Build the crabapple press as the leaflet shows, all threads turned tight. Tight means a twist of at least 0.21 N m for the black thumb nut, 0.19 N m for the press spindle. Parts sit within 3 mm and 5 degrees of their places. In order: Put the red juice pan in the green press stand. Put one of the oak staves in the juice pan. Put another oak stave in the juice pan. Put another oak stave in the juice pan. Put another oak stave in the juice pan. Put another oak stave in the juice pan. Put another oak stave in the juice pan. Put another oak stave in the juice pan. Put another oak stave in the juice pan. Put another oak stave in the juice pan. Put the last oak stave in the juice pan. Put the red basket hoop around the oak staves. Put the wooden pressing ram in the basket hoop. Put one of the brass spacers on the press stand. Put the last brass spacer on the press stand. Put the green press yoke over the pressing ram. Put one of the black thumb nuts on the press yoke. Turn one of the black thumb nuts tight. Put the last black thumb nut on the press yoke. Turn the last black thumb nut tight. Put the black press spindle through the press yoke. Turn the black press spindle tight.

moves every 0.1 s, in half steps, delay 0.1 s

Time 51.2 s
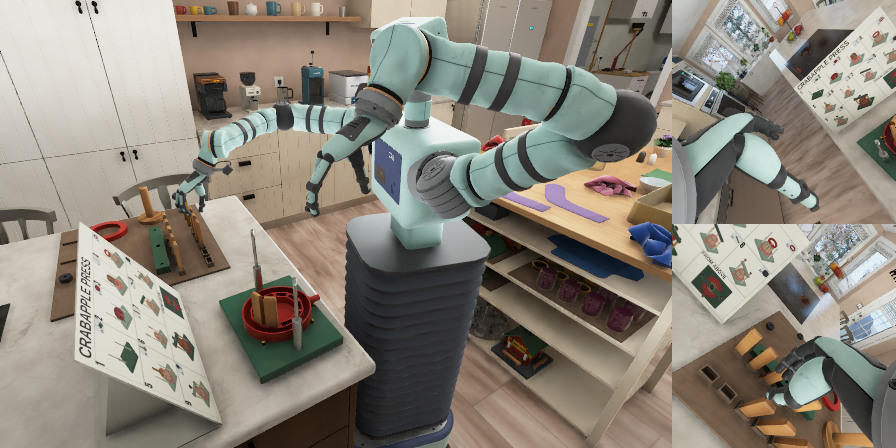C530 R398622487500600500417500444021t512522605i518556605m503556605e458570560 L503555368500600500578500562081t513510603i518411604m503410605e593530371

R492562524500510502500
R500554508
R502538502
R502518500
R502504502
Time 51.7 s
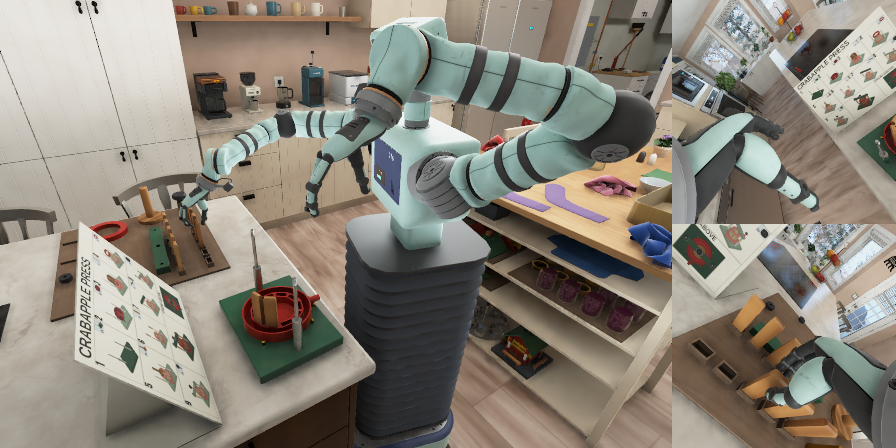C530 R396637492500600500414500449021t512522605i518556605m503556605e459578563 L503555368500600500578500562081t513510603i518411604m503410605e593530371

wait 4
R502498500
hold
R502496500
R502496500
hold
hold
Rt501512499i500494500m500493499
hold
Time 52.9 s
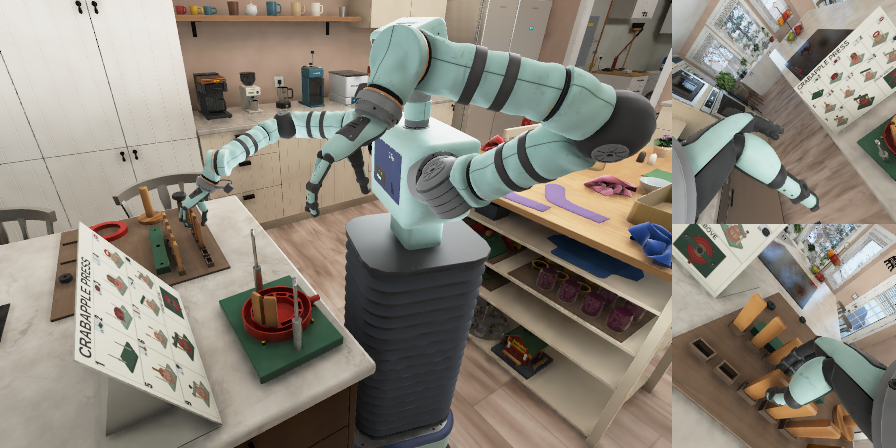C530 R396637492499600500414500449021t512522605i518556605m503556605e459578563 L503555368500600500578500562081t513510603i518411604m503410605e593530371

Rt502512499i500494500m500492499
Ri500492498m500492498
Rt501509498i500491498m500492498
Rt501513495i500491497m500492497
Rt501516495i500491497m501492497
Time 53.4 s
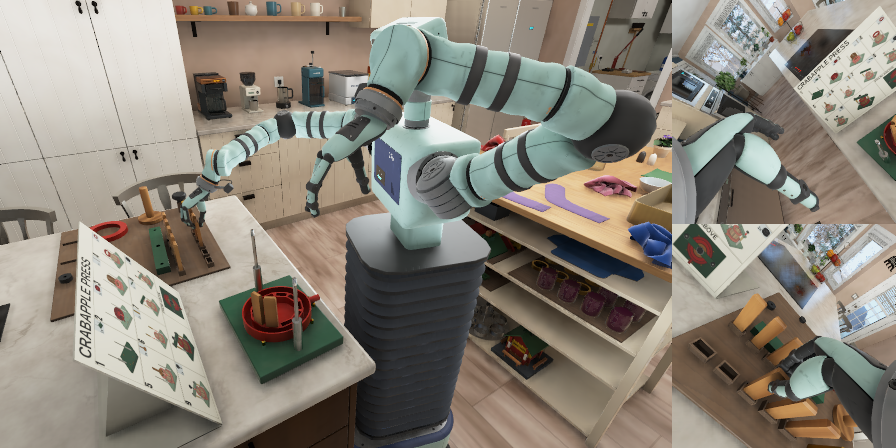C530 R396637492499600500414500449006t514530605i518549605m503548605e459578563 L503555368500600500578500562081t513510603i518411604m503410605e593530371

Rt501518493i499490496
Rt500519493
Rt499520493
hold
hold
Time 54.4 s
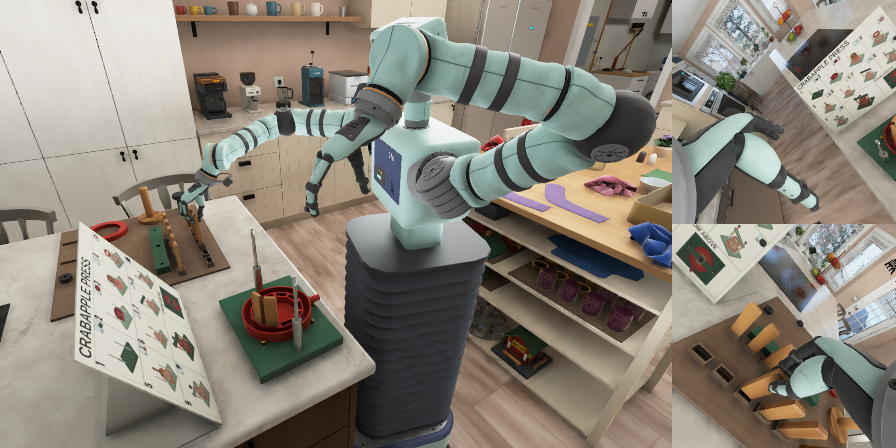C530 R396632492500600500415500447005t513531605i518549605m504548605e459575563 L503555368500600500578500562081t513510603i518411604m503410605e593530371

R526450463500466498500
R536454442500464498500
R543458427500464500500
R550464417500468500500
R553472415500470498500
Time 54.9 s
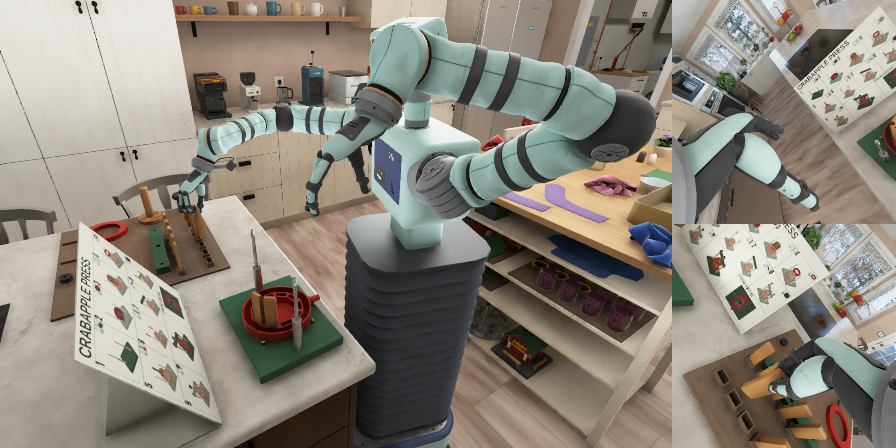C530 R402619481501600500434501425005t513531605i518549605m504548605e457571559 L503555368500600500578500563081t513510603i518411604m503410605e593530371

R555474412498468498500e488490445
R555476412498468498500
R557478414500466498500
R560478418500464498500
R564480419498464498500
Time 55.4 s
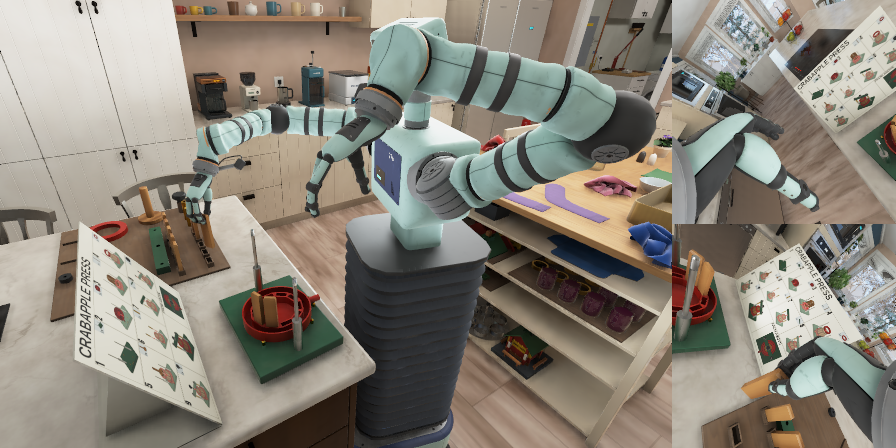C530 R418612454502600501463502407005t513531605i518549605m504548605e454569543 L503555368500600500578500562081t513510603i518411604m503410605e593530371

R567480422498464500500
R569478424500464500500
R572478428500464498500
R576478429498464498500
R577478431498466498500
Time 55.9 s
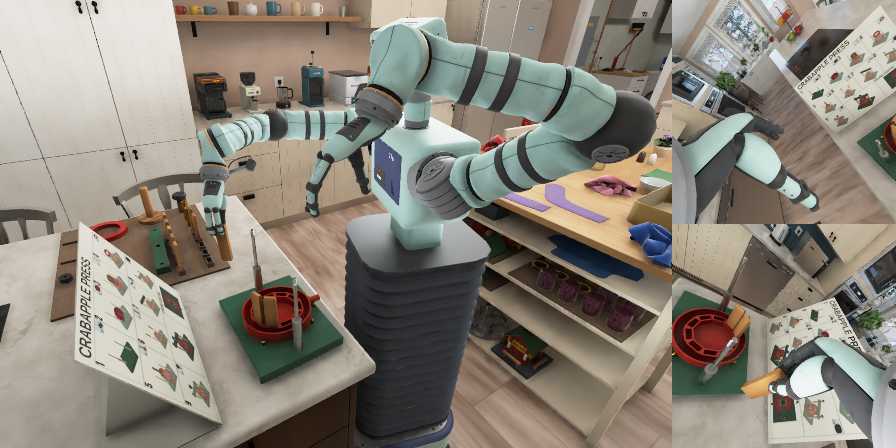C530 R436607432502600502497502400005t513531605i518549605m504548605e455570525 L503555368500600500578500563081t513510603i518411604m503410605e593530371

R579478434500468498500
R582480436500470500500
R582482438498472500500
R582484438498472498500
R578486441500470498500
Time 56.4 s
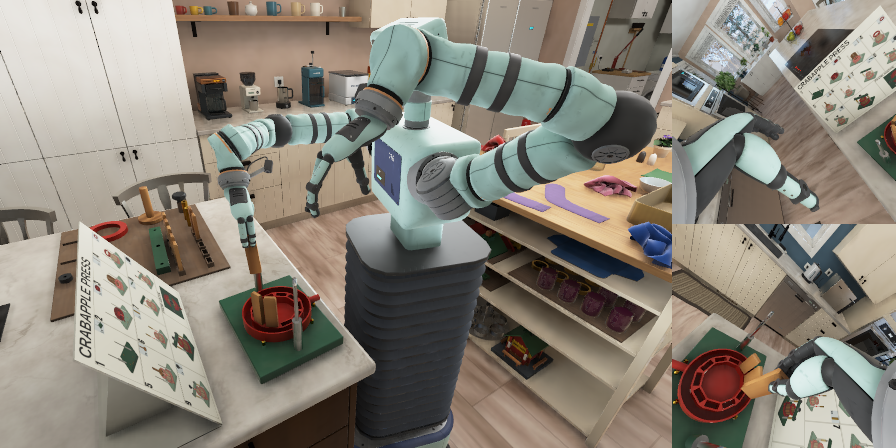C530 R458602413502600502527501404005t513531605i518549605m504548605e461568505 L503555368500600500578500563081t513510603i518411604m503410605e593530371

R571492446500466500500
R556502461498466500500e542502439
R538516477498468498500e534502455
R519540490498478498500e521508472
R506562499498488500500e510516486
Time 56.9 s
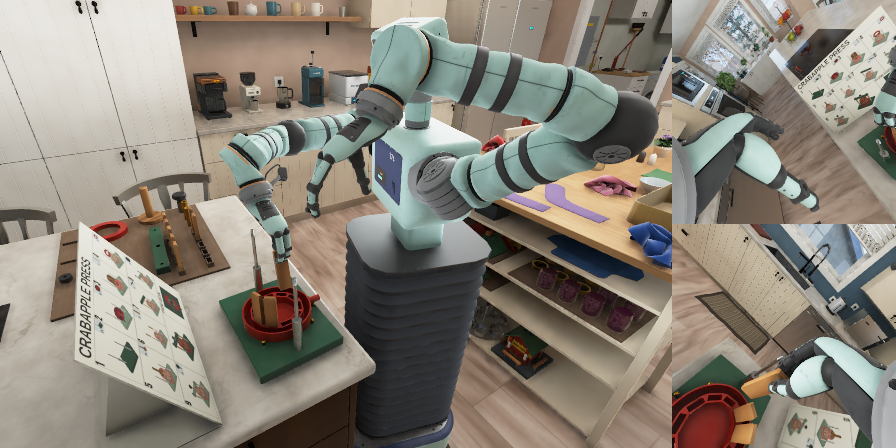C530 R475603400503600503555501416005t513531605i518549605m504548605e471568488 L503555368500600500578500563081t513510603i518411604m503410605e592530371

R501570504e502520498
R501570504500500500500e502520500
R503556504e503516495
R503538504e503514495
R501518504
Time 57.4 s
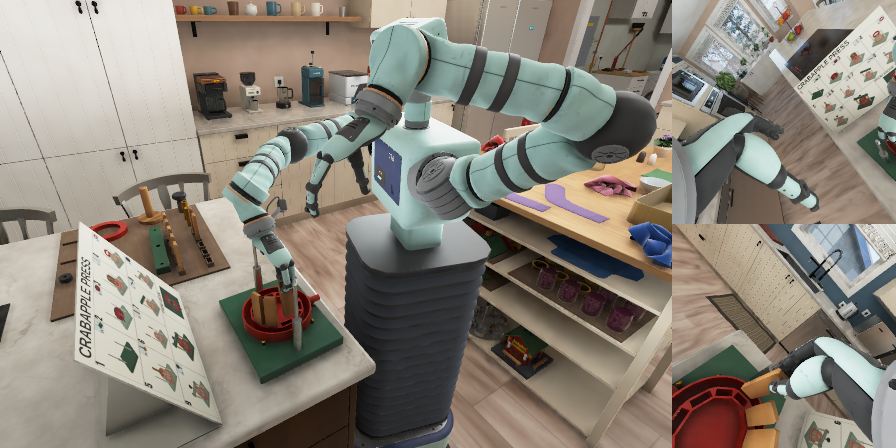C530 R475621399503600503559500419005t513531605i518549605m504548605e472573487 L503555368500600500578500562081t513510603i518411604m503410605e592530371

hold
hold
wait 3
R503496504
hold
hold
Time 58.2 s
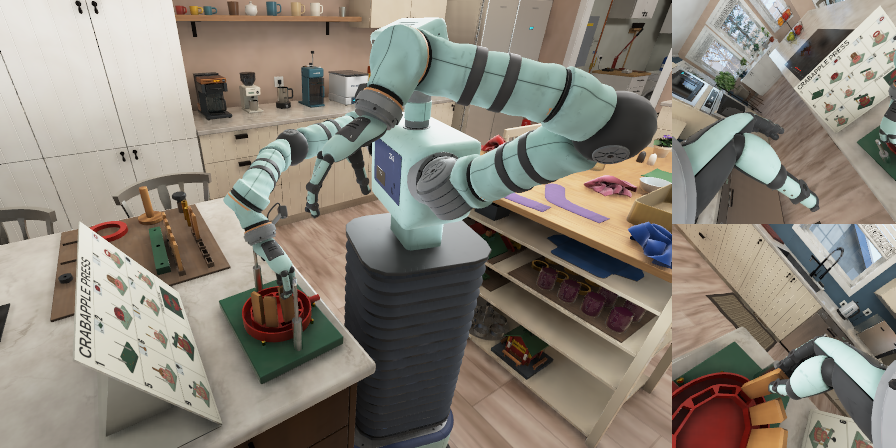C530 R475624399503600503559500419005t513531605i518549605m504548605e472574487 L503555368500600500578500562081t513510603i518411604m503410605e592530371

R501498506497500505500
R500502508496500509500
R502506510496500509500
R502510510497500507500
R501516506
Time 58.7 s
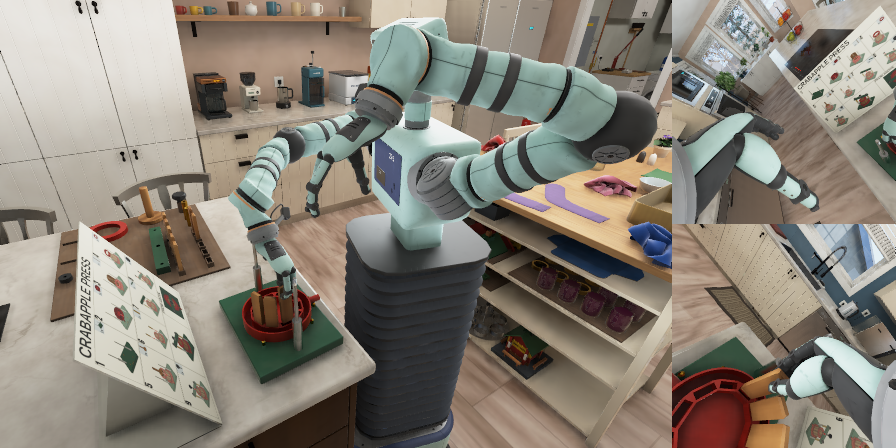C530 R475625400498600500559501419005t513531605i518549605m504548605e470574489 L503555368500600500578500562081t513510603i518411604m503410605e592530371

R501522504
R502522502
R502518502
R503510504
hold
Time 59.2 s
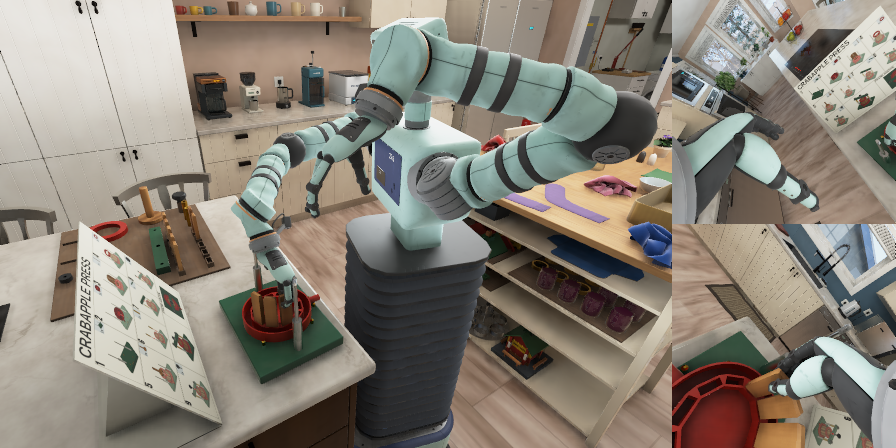C530 R475631400497600500559501419005t513531605i518549605m504548605e470577490 L503555368500600500578500562081t513510603i518411604m503410605e592530371

R501498504
hold
Rt497493500i500504500m500506500
Rt498494499i500505500m500506499
Rt499495499i499505500
Rt499493499i499505500m500505500
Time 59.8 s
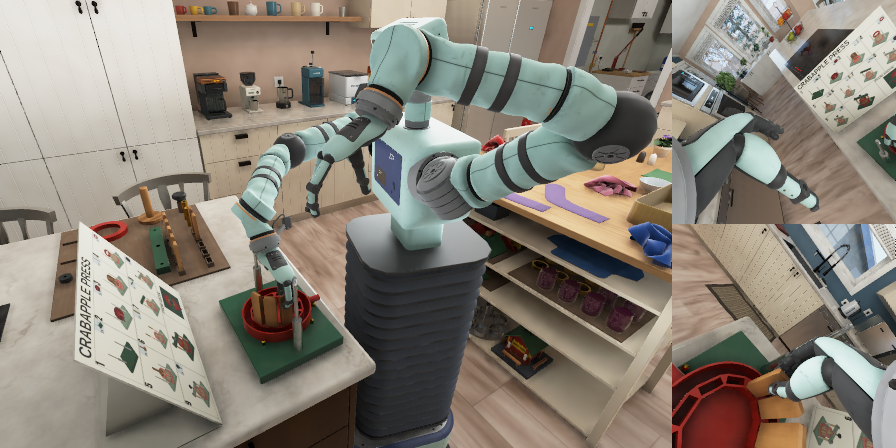C530 R475631401497600500559502419010t511528605i518551605m504551605e470577490 L503555368500600500578500562081t513510603i518411604m503410605e592530371

Rt498495500i500505500m500502501
Rt498497500i500503500m500500501
Rt498500500
hold
hold
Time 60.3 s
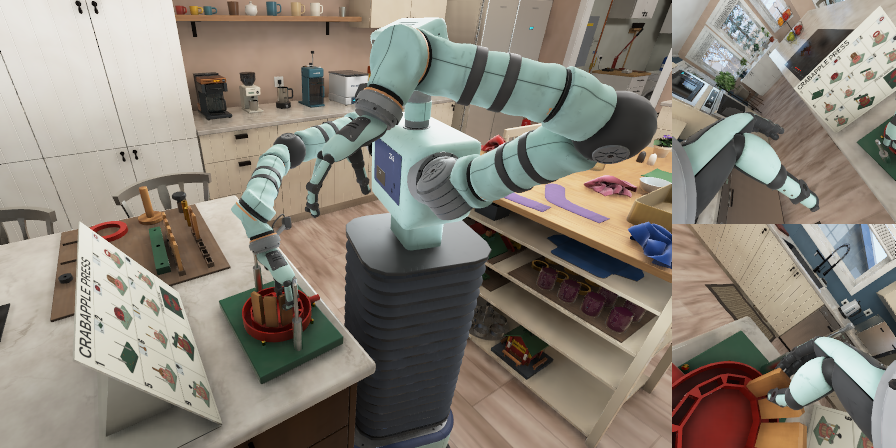C530 R475631401497600500559502419021t509522605i518557605m504555605e470577490 L503555368500600500578500562081t513510603i518411604m503410605e592530371

hold
hold
hold
R503480504t504499500m500502500
R501462504498502500500
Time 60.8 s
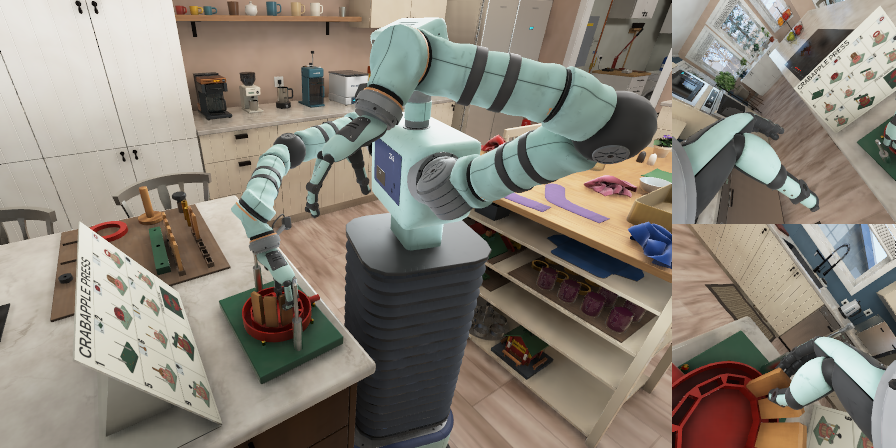C530 R475631401497600500559502419020t509523604i518557605m504554605e470577490 L503555368500600500578500562081t513510603i518411604m503410605e592530371

R499450504498510500500
R493444507500518500500e490454514
R475446519500526500500
R453454531500532498500
R433466543500534498500
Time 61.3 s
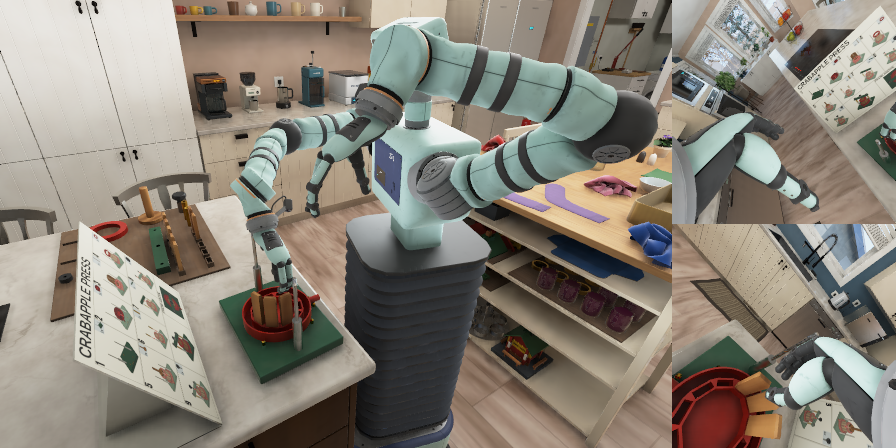C530 R473620401497600500551501414022t513522605i518557605m504556605e467567494 L503555368500600500578500562081t513510603i518411604m503410605e593530371

R420478552500532498500
R413486557500528500500
R411494557500526500500e481490548
R413498557500526500500
R415498557500528500500
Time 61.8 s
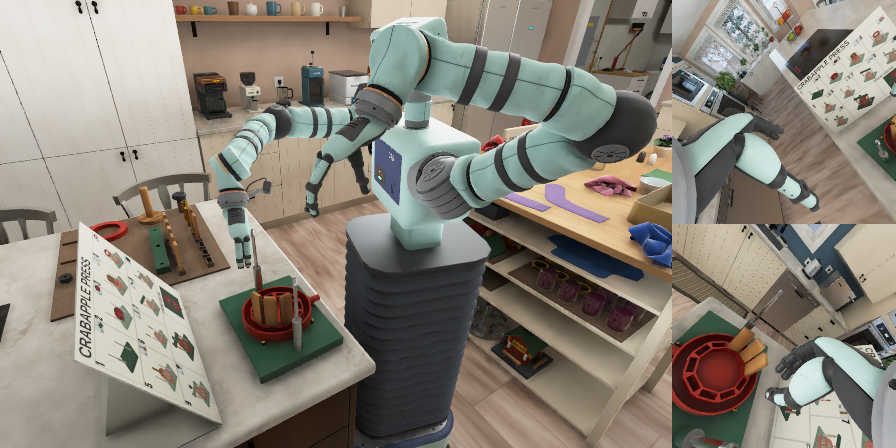C530 R450614415498600500521500402022t513522605i518557605m504556605e460562508 L503555368500600500578500562081t513510603i518411604m503410605e592530371

R416500561500532500500
R419502566500532500500
R422502572500532500500
R427500575498532500500e493486550
R432500580500532502500e495482550
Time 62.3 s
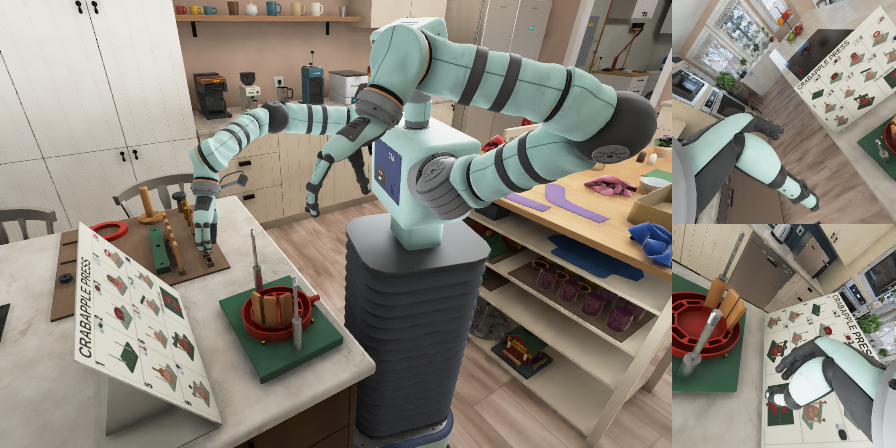C530 R426615432499600500492500400022t513522605i518557605m504556605e456562522 L503555368500600501578500562081t513510603i518411604m503410605e593530371

R436500583500532502500
R441502586500532500500
R444500590500532500500
R453502594500532500500
R457500598500532500500e509482557
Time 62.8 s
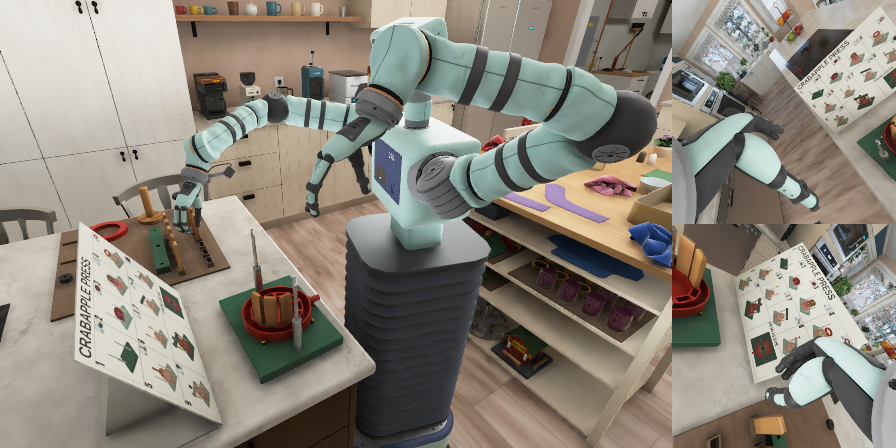C530 R408616455498600500462499407022t513522605i518557605m504556605e455559537 L503555368500600501578500562081t513510603i518411604m503410605e593530371

R462500599500530500500e511482557
R466502600500528500500e510490555
R466504600500526498500e512496553
R466512600500526498500e511502547
R467516596500530500500
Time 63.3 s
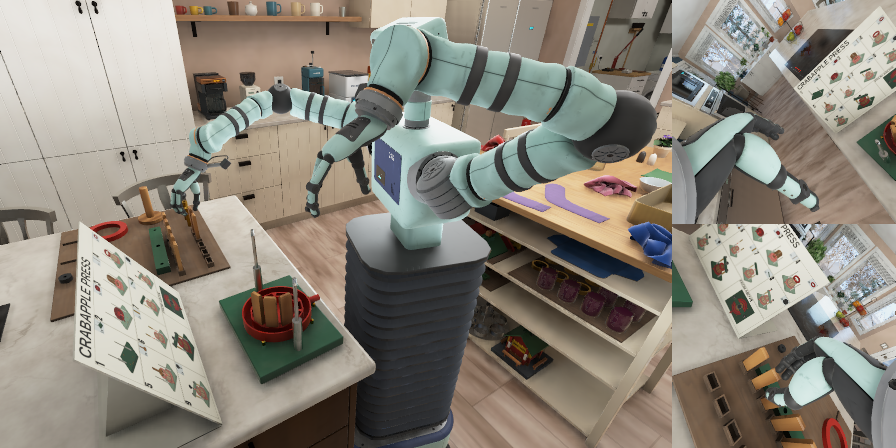C530 R397618481499600500438499422022t513522605i518557605m504556605e458555554 L503555368500600501578500562081t513510603i518411604m503410605e593530371

R472526587500532500500
R478534567500534500500
R485542548502532500500
R492546524502524500500
R500546508500516500500
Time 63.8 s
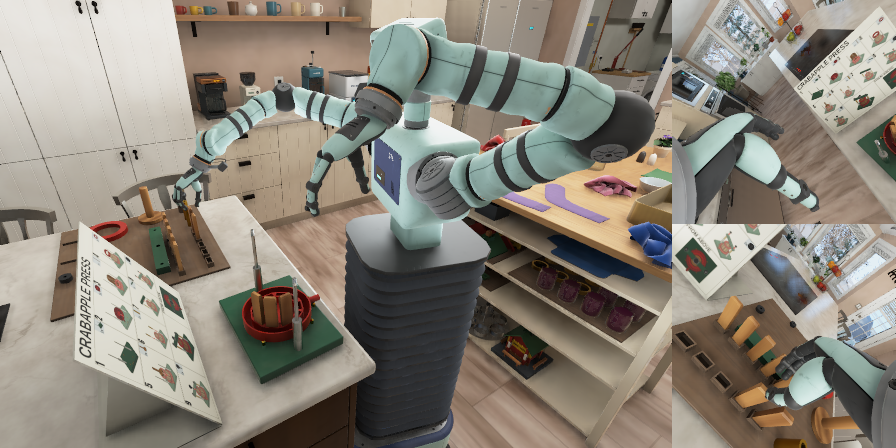C530 R390627502500600499418500443022t513522605i518557605m504556605e460556561 L503555368500600500578500562081t513510603i518411604m503410605e593530371

R502540502e493510485
R502532502
R502518502
hold
hold
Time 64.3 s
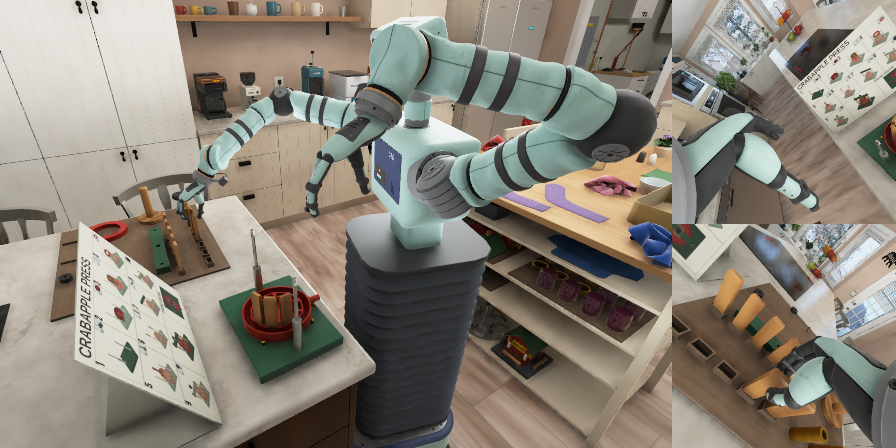C530 R389637503500600499414500449022t513522605i518557605m504556605e459559558 L503555368500600500578500563081t513510603i518411604m503410605e593530371

hold
hold
hold
R502496500
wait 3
Rt501510500i501495500m499492499
hold
Rt501511499i500495500m500492498
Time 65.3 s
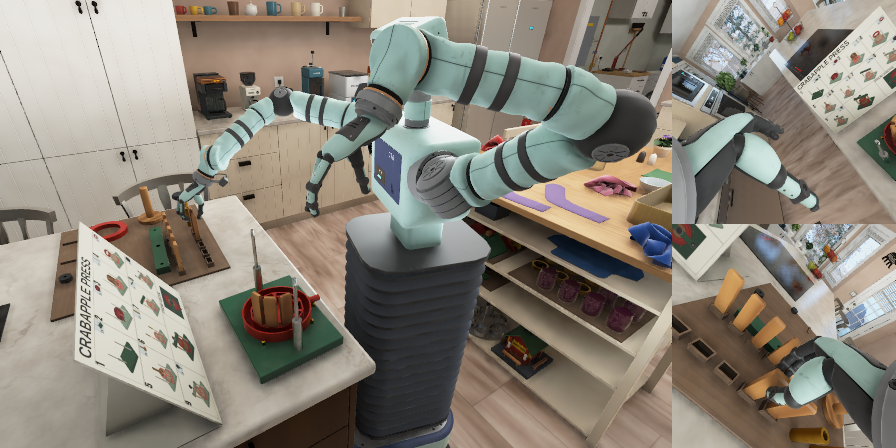C530 R389637503500600499414500449015t513526605i518555605m503553605e459559558 L503555368500600500578500562081t513510603i518411604m503410605e593530371

Rt501508499i499494500m501492498
Rt501510497i499493499m501492497
Rt501514496i499492498m500492497
Rt501518494i500491497m500492497
Rt500518494i500491497
Rt500519493
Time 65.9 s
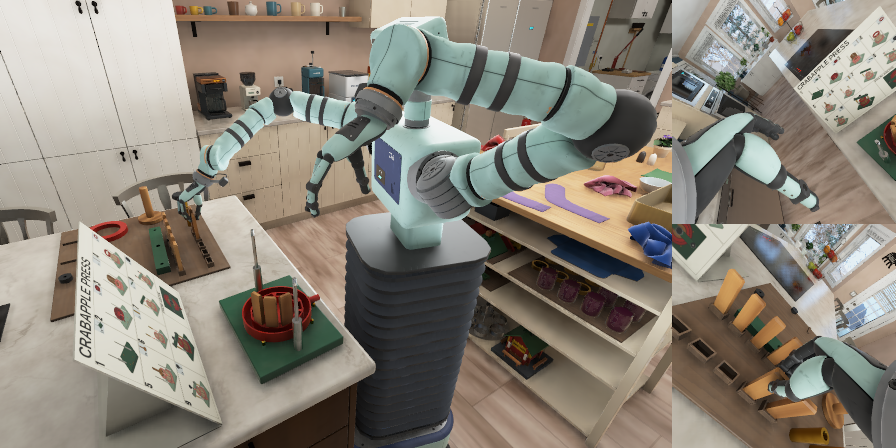C530 R389637503500600499414500449005t514531605i518549605m503548605e459559558 L503555368500600500578500562081t513510603i518411604m503410605e593530371

Rt499519493
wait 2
Re501508504
R504498499e501530518
Re503542526
Re503552526
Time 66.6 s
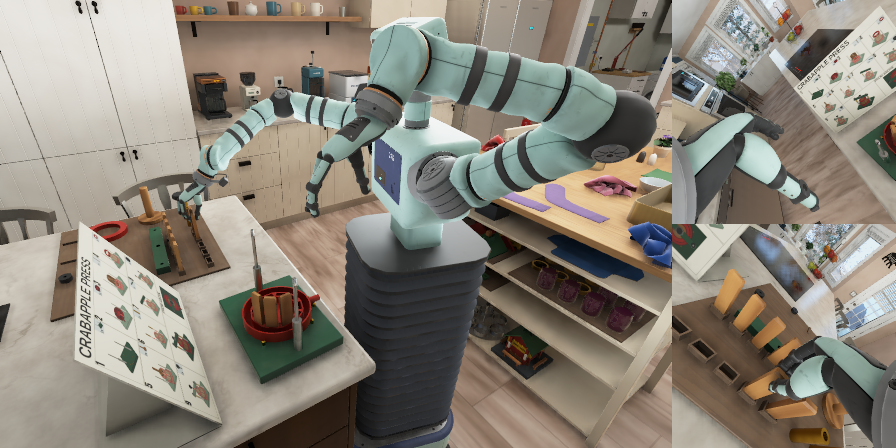C530 R389637502500600500414500449005t513532605i519550606m503548605e459561560 L503555368500600500578500562081t513510603i518411604m503410605e593530371

Re504554524
Re503556518
Re507554517
R502492502e504540509
R500476502e503512506
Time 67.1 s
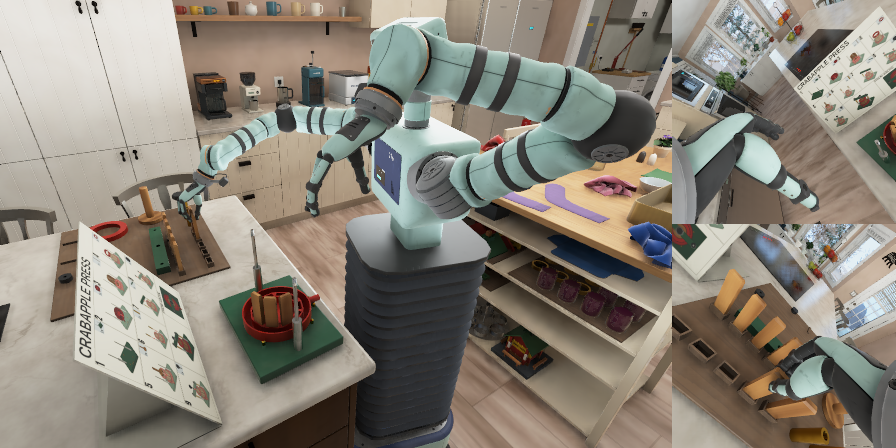C530 R390637503500600500414500449005t513532605i519550606m503548605e460575566 L503555368500600500578500562081t513510603i518411604m503410605e593530371

R506456497
R512434486500504500500
R523428469500506500500
R539434446500506500500
R550446430500506500500
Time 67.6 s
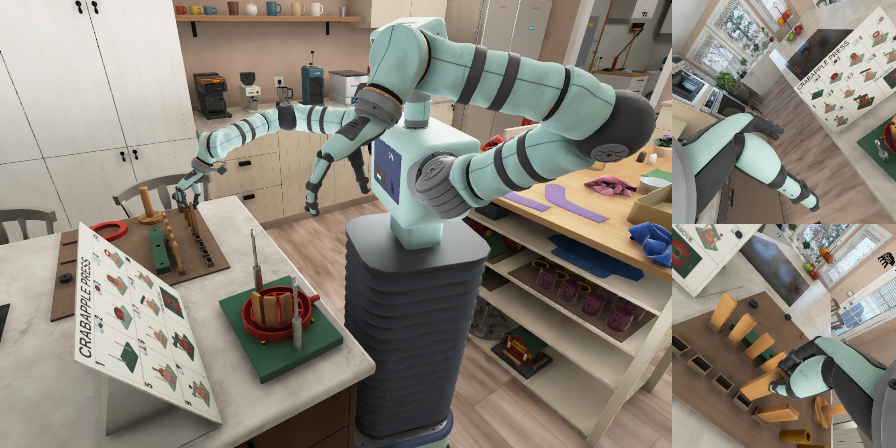C530 R391626501500600499413500451005t513532605i519550606m503549605e460571567 L503555368500600500578500563081t513510603i518411604m503410605e593530371

R557458422
R558468418498504498500
R559474416498504498500
R560476418500504500500
R560478418500504500500
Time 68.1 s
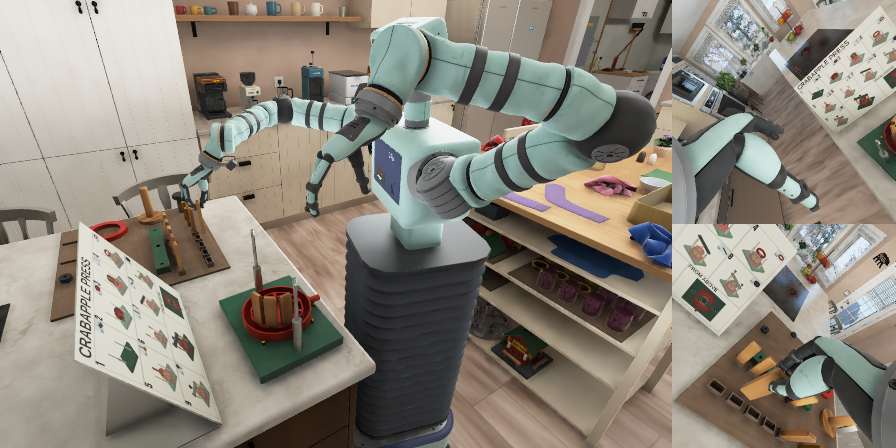C530 R406614478500600499410499456005t513532605i519550606m503549605e458564557 L503555368500600500578500563081t513510603i518411604m503410605e593530371

R561478415498504498500e492472436
R560478418498504498500e495470430
R560476418500504500500e498478425 Le498502500
R560480418500504500500e499484421
R560480418498506498500
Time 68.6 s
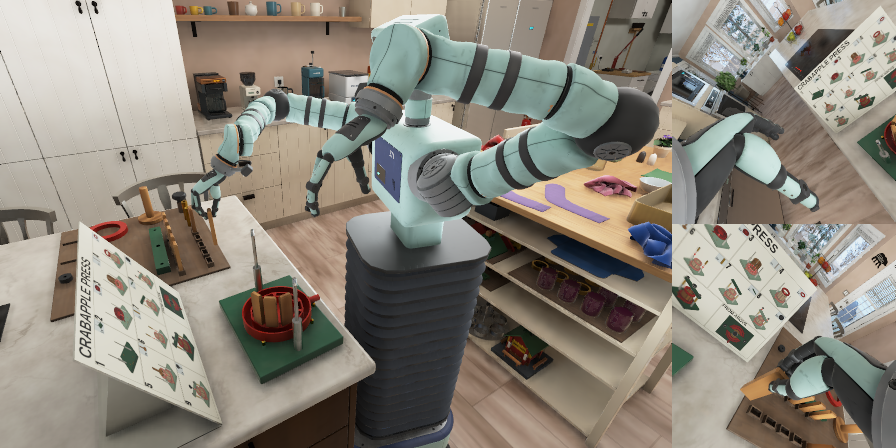C530 R423608454500600499409500459005t513532605i519550606m503549605e456557539 L503555368500600500578500563081t513510603i518411604m503410605e593529371

R558474418
R560476420498504500500
R562476417498504500500
R560478418498504500500
R560482418498504500500
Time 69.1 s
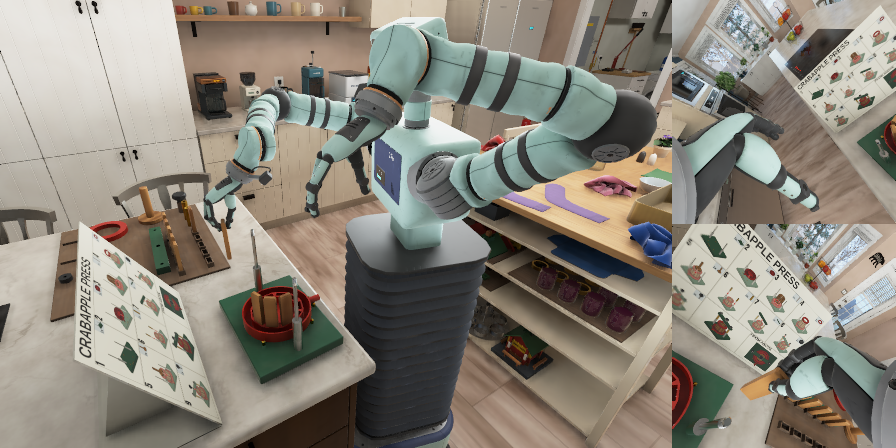C530 R439603431501600498407500464005t513532605i519550606m503549605e459552516 L503555368500600500578500563081t513510603i518411604m503410605e593530371

R560488420498504500500
R558496420498504500500
R547516436498506500500
R527550469
R509572492
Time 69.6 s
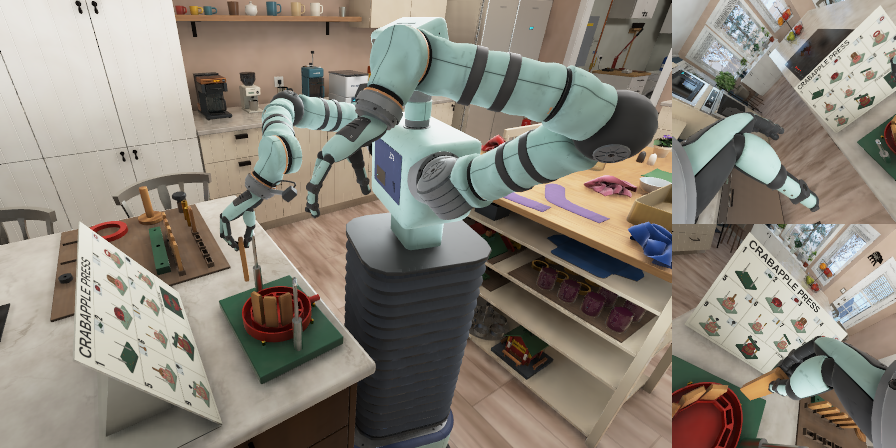C530 R453602410501600497405500467005t513532605i519550606m503549605e471552493 L503555368500600500578500563081t513510603i518411604m503410605e593530371

R501578504
R501568506500500500500
R501548504
R502528502
R504510501
